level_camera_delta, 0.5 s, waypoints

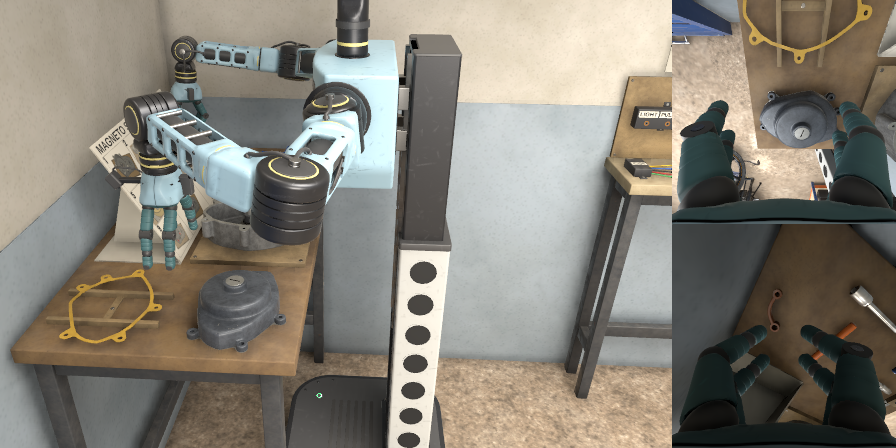R -429 564 1637, -8 100 -6, 87 9 48, 34, tips 19 -25 131, 19 25 131, -19 25 131, -19 -25 131. L -278 502 869, 0 100 0, 6 0 100, 112, tips 19 66 131, 19 -66 131, -19 -66 131, -19 66 131. Base. Camera 1520, 0 47 88, 100 0 0

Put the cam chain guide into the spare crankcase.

R469531497501509501501t500500500i500501500m500501500r500499500 B500500500
